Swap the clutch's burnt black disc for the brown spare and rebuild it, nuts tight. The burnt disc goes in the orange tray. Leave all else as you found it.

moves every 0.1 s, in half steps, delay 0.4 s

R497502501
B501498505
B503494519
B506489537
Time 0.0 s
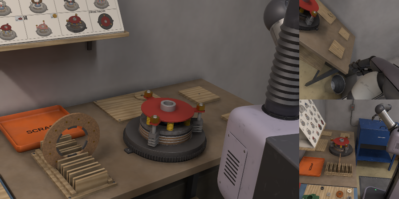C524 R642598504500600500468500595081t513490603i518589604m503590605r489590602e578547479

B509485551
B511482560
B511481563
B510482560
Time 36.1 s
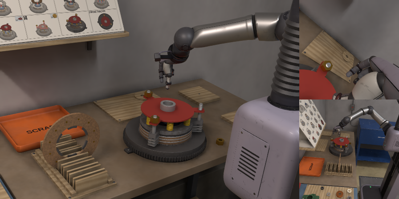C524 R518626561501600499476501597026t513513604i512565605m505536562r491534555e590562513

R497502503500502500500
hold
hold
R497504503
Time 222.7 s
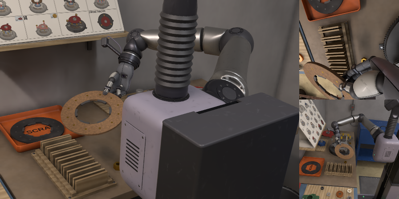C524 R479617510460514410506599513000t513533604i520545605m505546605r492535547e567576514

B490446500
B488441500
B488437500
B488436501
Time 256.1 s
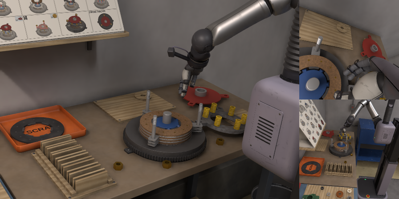C524 R539628549481595476517528595023t513524603i520559605m505560604r492534554e612542529

R544496518474564506500
R550500521475562507500
R559506525478556506500
R569516531483546504500e543530522
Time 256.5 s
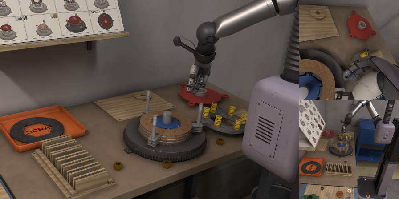C524 R545626552466590471550543575034t512516604i520562605m505563605r492534555e618543531

R581530540488530502500
R589544546493516501500
R581558540
R561566530
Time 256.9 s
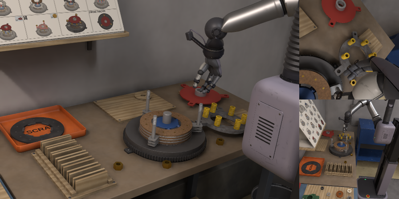C524 R555626558451583474572555543034t513516604i520562605m505563605r492534555e627546533

R533568514e493532527
R512562503e477530529
R502544496
hold
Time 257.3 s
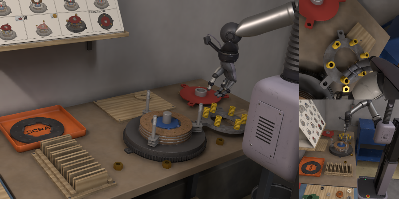C524 R568634565448582475574557536034t513516604i520562605m505563605r492534555e636552535

hold
hold
hold
hold
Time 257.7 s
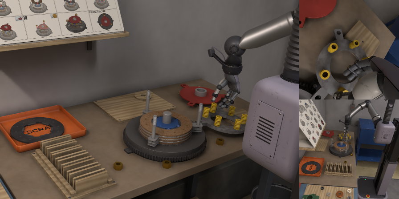C524 R570644566449582475574557536034t513516604i520562605m505563605r492534555e635555538

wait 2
R498516495498500506500
R495532496495500513500
R493544495492500518500
R495548496491500522500
R496544494492500520500
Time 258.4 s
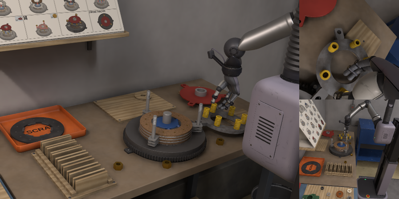C524 R570644566448582474573558536034t513516604i520562605m505563605r492534555e635555538

R498540495492500520500
R498534495490500520500
R500528496490500518500
R502522496495502513500e507538514
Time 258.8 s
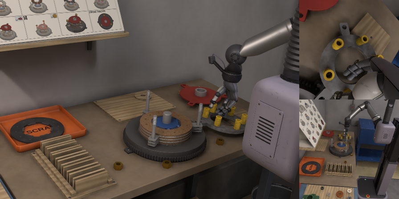C524 R569651566440575471567567533034t513516604i520562605m505563605r492534555e638561541

R500518494
R499514493
R495510491500500500500
R490506492
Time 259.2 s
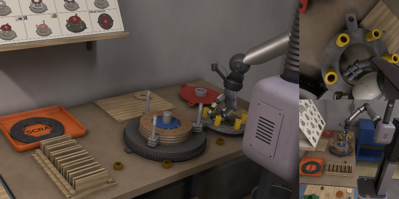C524 R568656565432566466559575529034t513516604i520562605m505563605r492534555e641567543

R487500490
R484498487
R484498487
R484498487
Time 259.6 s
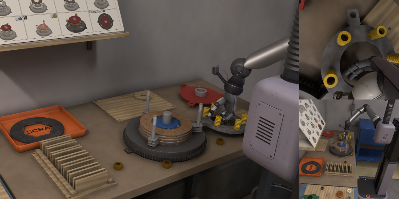C524 R567659565431564466558577528034t513516604i520562605m505563605r492534555e641569543

R486498488
R489494491501500498500
R492492492
R494490493503500497500
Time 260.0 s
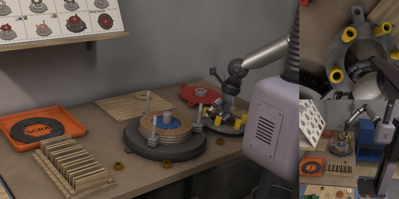C524 R564659564431564466558577528035t513516604i520563605m505563605r492534555e638567544

R494488493503500499500i500495500
R493488495503502499500m500498500
R493488495t500505500i500498500m500499500
R497492497503502499500t501514497i499492499m500493498r500500499
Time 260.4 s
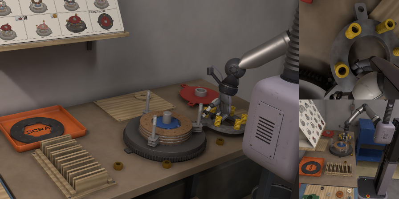C524 R562658563432565466558576528037t513516604i520566605m505564605r492534555e636566544

R503498497503502497500t503531489i498482497m499483495r500500498
R505500498504502495500t506542476i497471493m499474489r500500497
R505500498505500493500t505533478i498473492m499476489
R505500498506500492500i498473491m499475487r500500498
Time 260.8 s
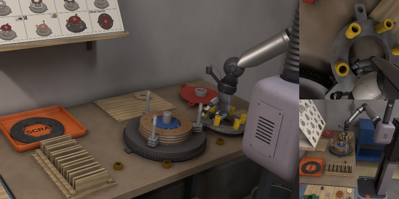C524 R561657563432565467559576528037t513519604i520571606m506566606r492534555e635565544

R505498498507500488500t505526482r500500498
R505496498508500486500r500500498
R506494496509500484500t505525483i498473492r500500498
R504492495510500482500t505524484i499474493m501476488r500500498
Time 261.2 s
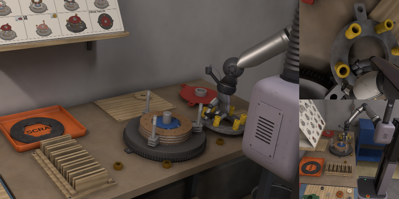C524 R561658563432567469560575528012t514538598i520565605m505561605r492534552e634565544

R502488494511500479500t504522486i499474493m501477488r500501498e452484502
R500486496512500477500t504521487r500501498
R500484496512500477500t504520488
R500484496511500479500i499473492r500501499
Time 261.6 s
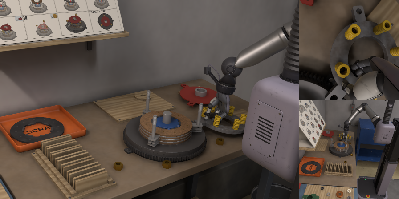C524 R562658563435570470563572529013t513538598i518566605m503561606r492534550e631562544

R502482494
hold
hold
hold
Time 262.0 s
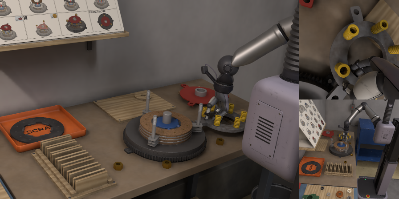C524 R561657563442577473570564532013t512538598i519566605m502562606r492535548e626559543

hold
hold
R502476496
R502460496
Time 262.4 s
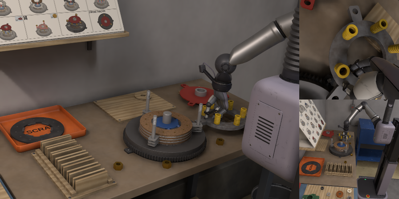C524 R561656563443578474571563533013t512538598i519566605m502562606r492536547e626558542

R502444494505496493500
R505436493505494493500
R509424493503492493500e505484489
R509422493503492493500t506520489m502476487r500501500e505484489
R508424492505492493500e500484489
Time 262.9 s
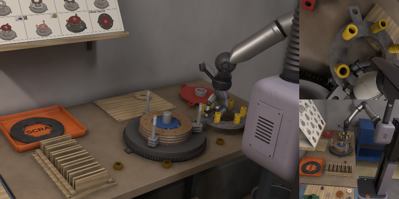C524 R561653563443578474571563533013t512538598i519566605m502562606r492536547e627557541

R506430492506492492500e494484489
R506430492506492492500t504518489i496475492m498477487
R504432491506492492500t503517491i496476493m497478488
R497432486505490493500
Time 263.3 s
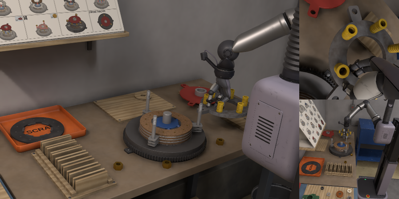C524 R562642562444577471569563535013t513538598i520566605m506562606r492536547e633554538

R491438481505488493500
R480446474505486493500t505518491m500477488
R471454471505484493500t505518490i498475493m500477487
R464466466506484492500e446486506
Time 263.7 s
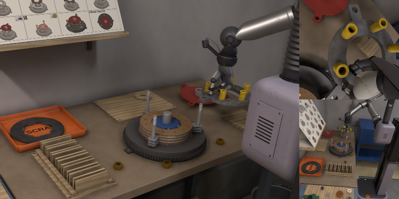C524 R562631561446578468567563539014t513538599i519566605m505562606r492536547e636551535

R460476462506484492500
R456486460505486493500t506519489i499474492m500476486
R453490461505486493500t506520489
R453492461505486493500i498473492m499475486
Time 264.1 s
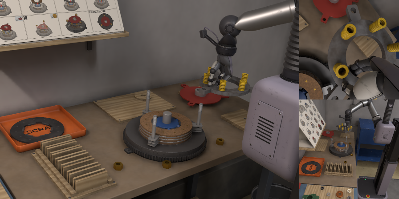C524 R558623557449578464563563545014t513538599i519566605m505562606r492536547e633548533

R453494461507486494500t504519489i497474492m496476486
R454494459506486496500t503518491i497475493m496477487e431498504
R454494459506486496500e431502504
R455494462507486494500
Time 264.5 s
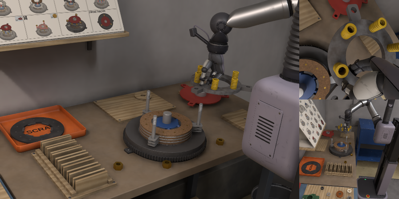C524 R550622551453578459560563550013t515538599i521565605m508562606r492536547e626547534

R455494462507484494500
R453492461507484494500t505517491i497477493
R453492461506486496500t505516493m498478488
R453492461506486496500t504515493i497478494
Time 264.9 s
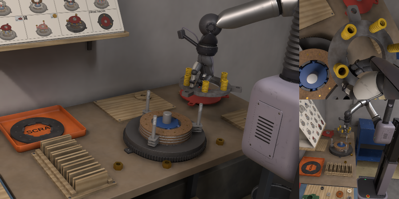C524 R541622544456578455555563555014t513537599i520565605m506562606r492536547e618546534

R453494461506486496500m497478488e430510497
R453494461507486494500e430512497
R453494461509486495500t505517492i497477493m498478487
R453494461508486497500t506519490i498475492m499476486
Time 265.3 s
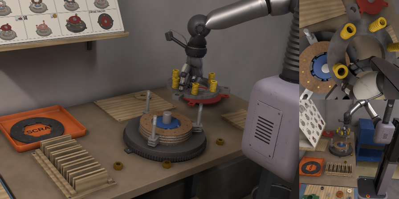C524 R533623538461578451550563560014t514537599i520565605m507562606r492537547e609545533

R455494462508486497500t506520489
R464498468508488497500
R473504476508490497500t508522488i499473492m505476486
R486512486t508523486i499473491
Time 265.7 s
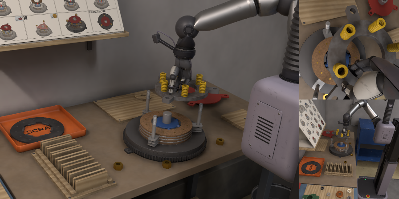C524 R524623532466578447545563564014t513537599i519565605m506562606r492537547e601547532

R496516494
R503510497
hold
R505496498510500496500t506524486m506476485
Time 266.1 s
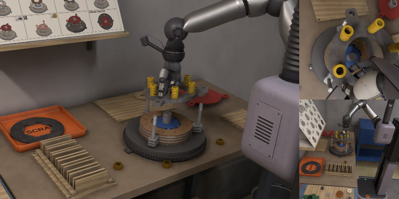C524 R517624527469578445540563567014t512536600i518565605m497560605r492536547e594548531

R505494498511500494500
Rt505523486m504476485
Rt503522488i499474492m501477486
R503492497510500496500t502520489i499476493m500478487
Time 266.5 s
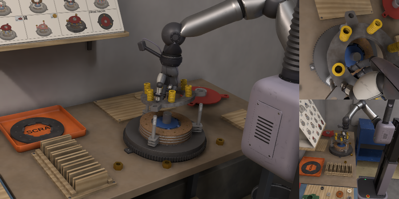C524 R517627526470578445540563567014t513536600i517566605m499560605r492537547e593548531

Rt502519490i499477493m498479487
Rt502517491m496480488
R505494498510502498500t504516492i498479494
R505496498
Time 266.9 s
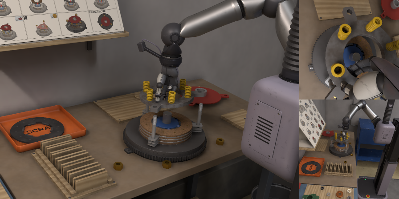C524 R517627527471579446540561568015t515536600i519565605m508561605r492537547e593548530

R507498499511502500500t504517492m499478488
R507500499
R507500499511502500500
R507500499511502500500e493516512
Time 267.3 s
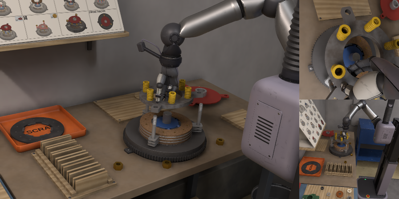C524 R517627527470580447541560568015t513536600i519565605m506561606r492537547e593547530

R507500499511502500500e495516513
R507500499509502499500e492512508
R507500499509502499500e489506500
R505498498509502499500t504518491i498478494m497478487e488504497
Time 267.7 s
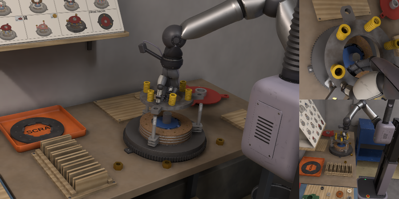C524 R517629527468580449541560569015t514536600i519565605m508561606r492537547e593548530

R505496498e486502496
Re486502496
Rt504519490i498477493m497477486e484502496
R503494497510500498500e484504496
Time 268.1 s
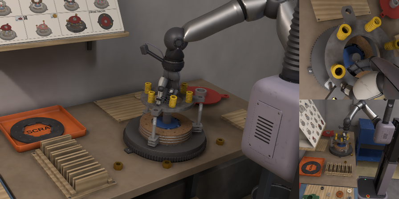C524 R518630527467580450540560569015t514536600i519565605m508561606r492537547e594549532

Re484504496
R504494495508500497500t506523487i500474492m504476485e484504496
R504492495t506524486m505476485e484504496
Rm505475485e484504498
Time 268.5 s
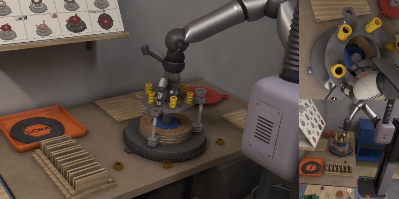C524 R518630527466580450540560569015t513536600i518565605m502561605r492537547e594548532

Re484506498
Re486504498
Rt502522488i496475492m499476485e484506498
Rt501519490i496478493m498478487e484504496
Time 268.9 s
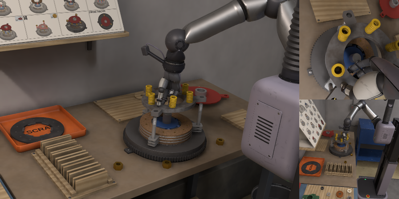C524 R518631527466580450540560569015t514535600i519565605m500560605r492537547e594548532

Re484504496
Rt505519490m503477486e484504496
Rt503519491m499478487e486504498
Rt503518491i497479494m499478487e486504498
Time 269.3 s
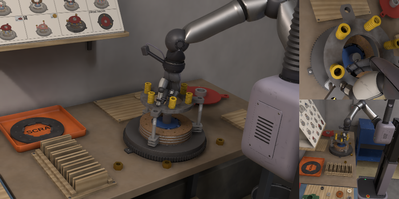C524 R518631527466580450540560569015t513535600i519564605m501561605r492537547e594549532

R505492498508502497500i498479494e486504496
Ri499478494e484504496
R505494498508502497500t503519490m502477486e484504496
R503492499508502497500e484502496
